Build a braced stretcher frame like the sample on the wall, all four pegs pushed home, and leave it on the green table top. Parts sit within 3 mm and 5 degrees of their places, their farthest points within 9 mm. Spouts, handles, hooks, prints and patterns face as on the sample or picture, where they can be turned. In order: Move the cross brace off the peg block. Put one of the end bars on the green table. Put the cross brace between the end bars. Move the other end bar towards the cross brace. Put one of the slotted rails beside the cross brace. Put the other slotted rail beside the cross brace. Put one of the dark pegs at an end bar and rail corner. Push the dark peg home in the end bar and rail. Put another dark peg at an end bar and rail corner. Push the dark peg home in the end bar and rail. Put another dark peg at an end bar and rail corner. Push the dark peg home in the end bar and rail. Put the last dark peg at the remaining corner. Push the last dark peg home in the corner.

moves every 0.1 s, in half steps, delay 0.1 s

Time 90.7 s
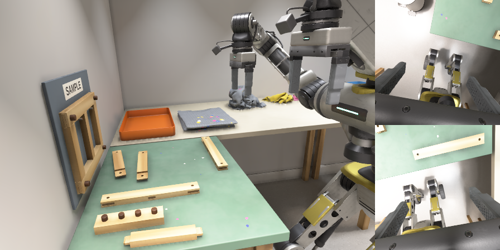C519 R546541449500600500484500599110e583501509 L565530369500600500484500599110e608492314

hold
B500500497
B500500489
B500500478
R500500502 B500500468
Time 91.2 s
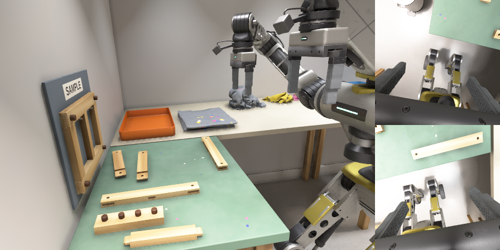C519 R547540451500600500486500599110e585501510 L564530371500600500486500599110e607492315

L500500502 B500500458
B500500449
B500500441
B500500434
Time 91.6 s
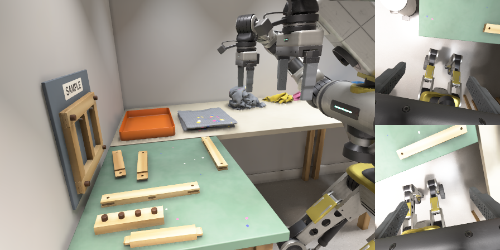C519 R554540464500600500500500600110e597501516 L559530381500600500500500600110e596492319

B500500428
R502500502 B500500425
L500500502 B500500423
B500500421
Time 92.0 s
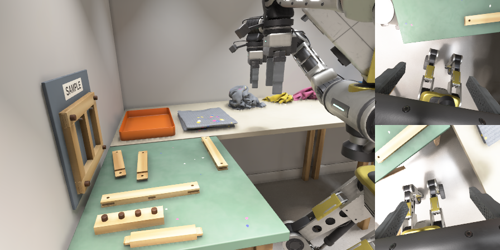C519 R568541481500600500522500598110e621501523 L555530400500600500522500598110e577492331

B500500422
B500500424
B500500428
B500500433
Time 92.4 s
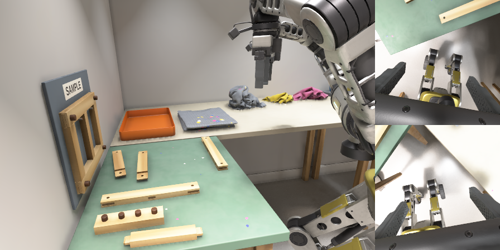C519 R589541498500600500546500589110e654502523 L555530423500600500546500589110e557492352

B500500440
R498500500 B500500448
L498500498 B500500456
B500500466
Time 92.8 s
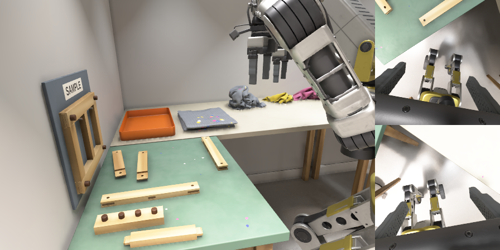C519 R603541505500600500560500580110e672502519 L558530436500600500560500580110e548492367

R500500498 B500500476
R498500498 B500500487
L500500498 B502500499
B511500512
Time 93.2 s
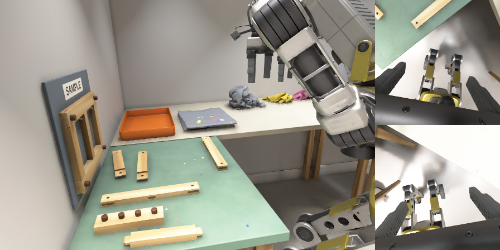C519 R607540506500600500564500577110e677501518 L559530440500600500564500577110e546492371

B524501526
B537501540
R494502501 L496502500 B547502552
B554503561
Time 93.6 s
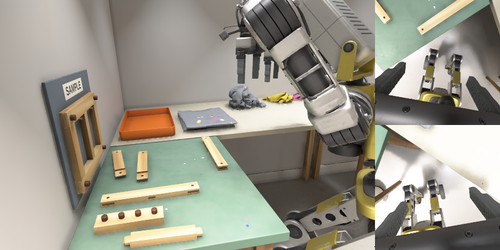C519 R585541511500600500555500584110e653501530 L545530439500600500555500584110e540492369

B560504567
B562504569
B562504568
L500500498 B558503565
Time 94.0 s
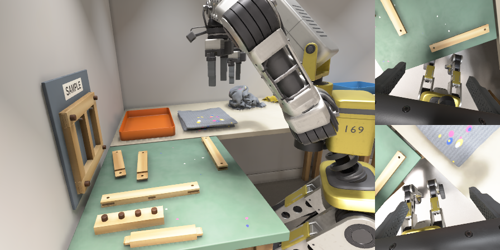C519 R548541513500600500539500592110e618501542 L521530435500600500539500592110e531492366

B552503558
B542502548
B532502536
L504498502 B519501522
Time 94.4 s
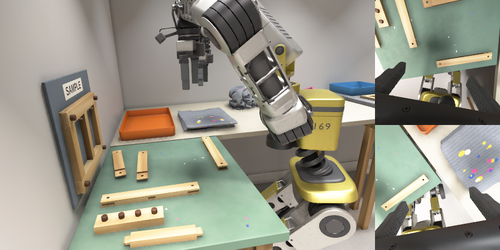C519 R515541508500600500523500597110e575501549 L501530427500600500523500597110e522492360

L502498502
R504498502
hold
hold
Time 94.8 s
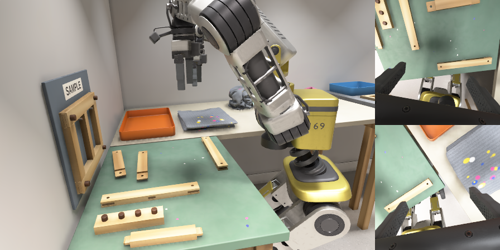C519 R511540507500600500521500598110e567501550 L499530426500600500521500598110e520492359

hold
hold
R500500498 L500500498
R491500491500504500500 L497502490500498500500
R480500478500512500460 L495508474500496500460
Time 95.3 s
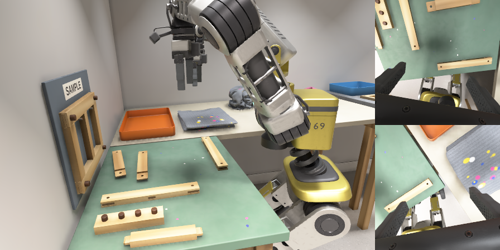C519 R510540507500600500522500598110e566501549 L499530425500600500520500598110e520492358

R459500450500526500460 L488524441500494500460
R438500424500538500460e441460432 L481540411500490500460
R424504407500546500477e431460412 L475554392500486500500
R422510405500550500500e426470407 L475562386500486500460
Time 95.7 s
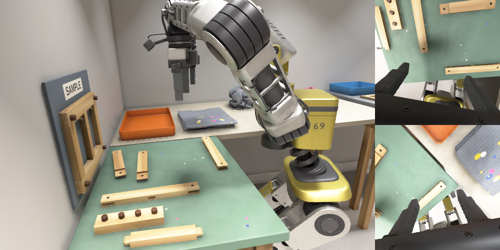C519 R497541492500600500546500589054e554494536 L495538408500600500513500599070e522501343

R420528405500550500500e424486405 L477564386500486500476
R420546403500548502500e424500405 L477566386500486500500
R420562403500550502500e424514403 L475566386498486500500
R418568404498550502500e426528399 L476564384498484500500
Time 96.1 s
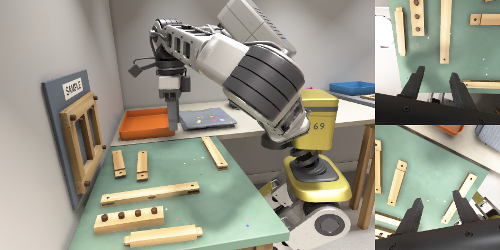C519 R482548473500600501572499569054e542492520 L490551386500600501503499600046e526515329

R418570404498550500500e427544397 L476564384498484500500
R420570405500548502500e429560396 L477564388498486500500
R425568409500546502500e432580406 L479562408498488500500
R429564417498542502500e437600416 L483560427500490500500
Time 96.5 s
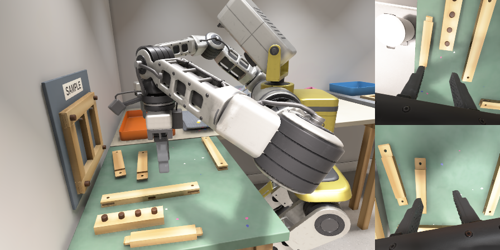C519 R465563453500600501592499538054e525501497 L485565361500600500492500600046e534535317

R448566439498532502500e451594437 L489560455
R468570463500522500500e472574463 L496562478498498500500
R482568486500512500500e481552488 L500560496
R494564497e487534507 L500558500
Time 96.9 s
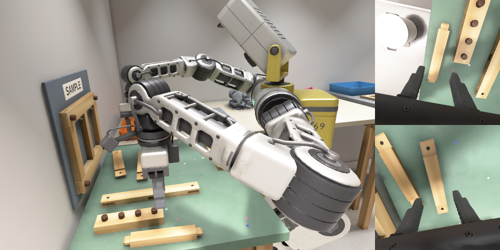C519 R455578441501600500598499517054e515521482 L483579353500600500489500599046e539546314

R498546500e493518511 L500542500
R500526500e497508506 L498522500
R500512502e498504504 L500510500
hold
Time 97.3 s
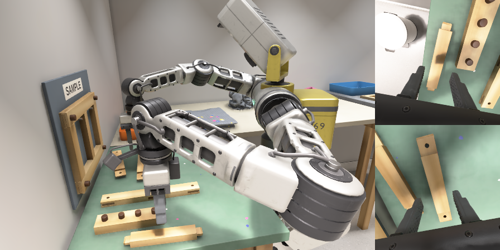C519 R455586441500600500599500517054e513526483 L483587353500600500489500599046e541550314

hold
hold
hold
R500524500 L498524500
R500550500 L498548500
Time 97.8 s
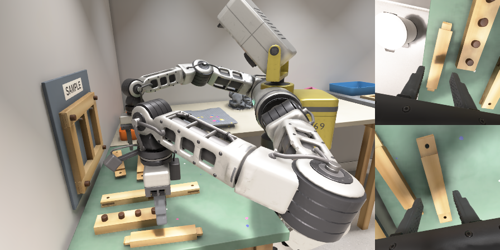C519 R455587441500600500599500517054e512527484 L483587353500600500489500599046e542550314

R500564500e489534509 L498562500
R500562500e489538509 L500560500e508504495
R500550500 L500548500e506498497
R500534500 L500534500e504500498
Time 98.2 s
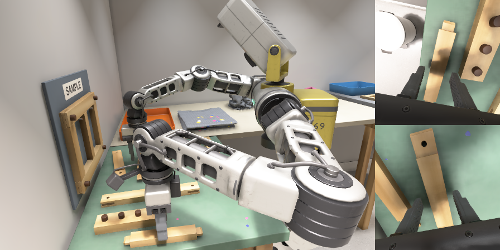C519 R455600441501600500599499517054e510534485 L483600353500600500489500599046e543552313

R500518500 L500516500e502500498
R500506500500500502460 L500506500500500500460
R500500500500500502460 L500502500500500500460
R500500502500500500460 L500502500500500500468
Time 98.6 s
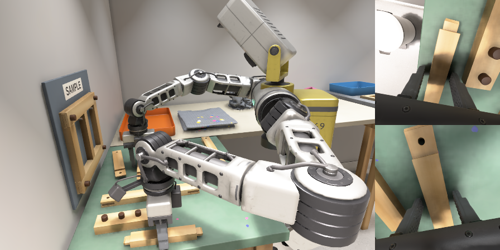C519 R455603441500600500599500517036e510535485 L483603353500600500489500599027e543551313

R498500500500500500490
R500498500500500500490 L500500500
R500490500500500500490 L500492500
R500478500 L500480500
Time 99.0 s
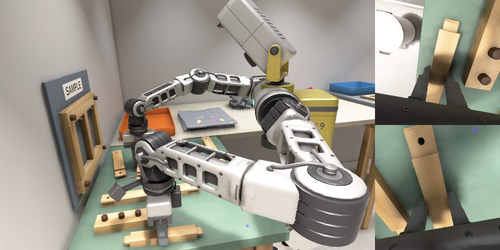C519 R455603441500600500599500517035e510535485 L483603353500600500489500599027e543551313

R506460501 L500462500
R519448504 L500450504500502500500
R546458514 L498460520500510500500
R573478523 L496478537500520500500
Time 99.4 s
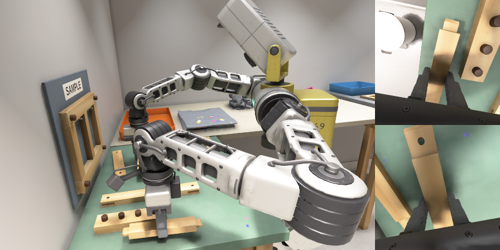C519 R457596441499600500599501517035e511530488 L483596353500600500489500599028e543551313

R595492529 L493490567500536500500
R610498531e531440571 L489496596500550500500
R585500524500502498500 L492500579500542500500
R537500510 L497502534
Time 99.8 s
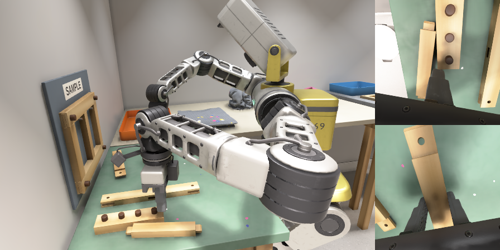C519 R479593448499600500599501517035e518514505 L481593370500600499519501598000e530541318

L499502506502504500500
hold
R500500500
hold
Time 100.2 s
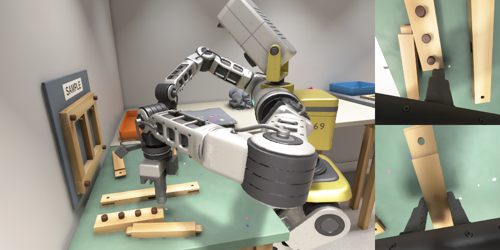C519 R481593448500600500599500516035e518514506 L481593372500600500524500597000e529541318

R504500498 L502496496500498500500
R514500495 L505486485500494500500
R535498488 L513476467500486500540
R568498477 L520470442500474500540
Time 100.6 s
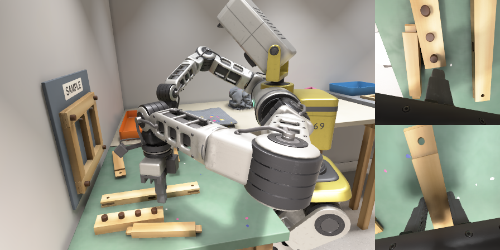C519 R483593447500600500599500516035e518514506 L482591369500600500520500598000e531542318

R587500469 L524474435500470500540
R589500469 L519488450500478500512
R570500477e515474484 L509498473498488500500
R539502488 L503500490
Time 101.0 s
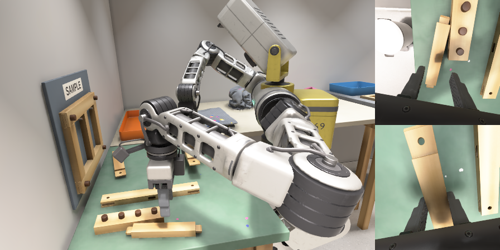C519 R502593441499600500599501516035e522507503 L486587358500600500502500600046e541549314

R514502497
hold
R502500498
hold
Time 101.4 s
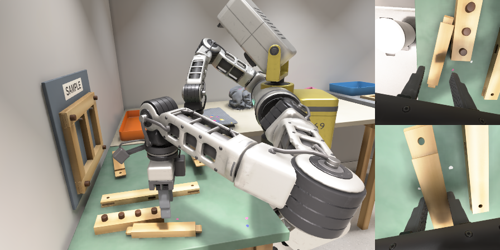C519 R504593440500600500599500516035e522506503 L486587357500600500502500600046e541549314

R500500500
L500512500
L498534500
R498510500 L498552500
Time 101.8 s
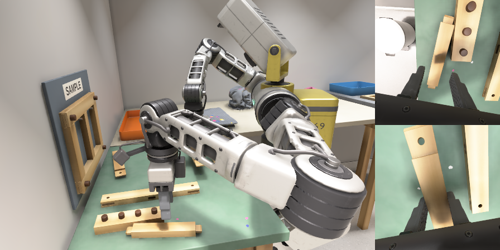C519 R504593440500600500599500516035e522506502 L486589357500600500502500600046e541549314

R498532500500502500500 L500562500
R500548500 L500558500
R502546500 L500544500
R500532500 L500526500
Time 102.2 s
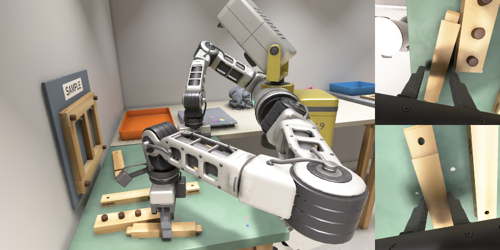C519 R504600440500600500599500515035e520509501 L486601357500600500502500600046e543550313

R500516500 L500512500502500500500
R500504500500500500517 L500504500502500500460
L500500500500500500460
L500500500500500500460
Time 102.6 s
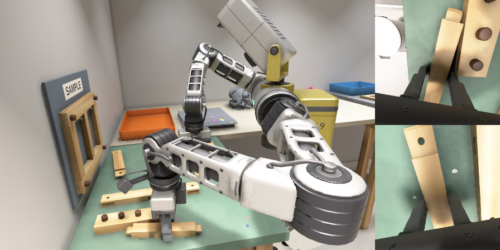C519 R504603440500600500599500515051e519511500 L486604357500600500502500600028e543551313

hold
R500496500 L500494500
R500486500 L500484500
R503466506 L500470500
R510440517 L500454502
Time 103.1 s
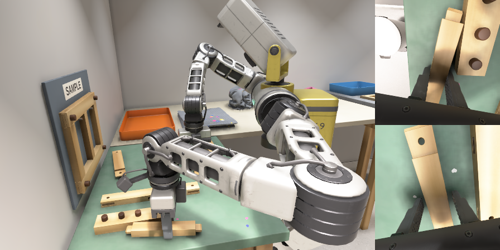C519 R504601440500600500599500515052e520509501 L486601357500600500502500600027e543551313

R524428538500500500503 L497452514500508500500
R543438570e552456575 L494468537500520500500
R557460593e561464592 L489486567498536500500
R562482600e562480596 L485494596498552500500e423446532
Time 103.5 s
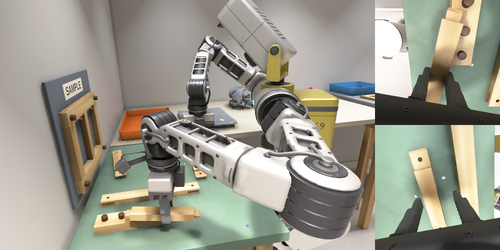C519 R511588451500600500599500515055e530501517 L485593363500600500512500599027e536546315

R553498587e553494583 L483500614500560500500e410436545
R536502557e536500555 L480500621502564500500e405438560
R519502530e519500526 L482502622502566500500e405448574
L480500623502566500500e410456583
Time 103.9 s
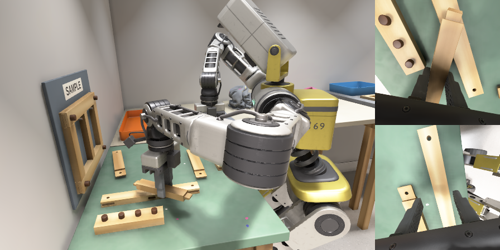C519 R520587466499600500599501515055e538500529 L482593384500600499550501587027e521535324

L480500623502564500500e417466591
L480500623502564500500e424476600
L480500621502564500500e434484601
L481500616502562500500e444492602
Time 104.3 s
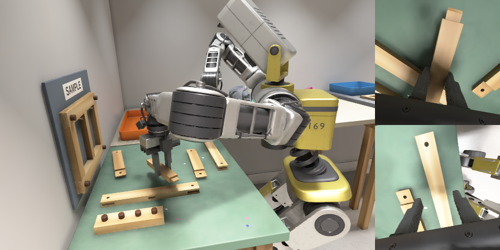C519 R521587468500600500599500515055e539500530 L477593414501600499588500548027e498527350

L485500596502552502500
L490500561502534502500
L493498531502516502500
hold
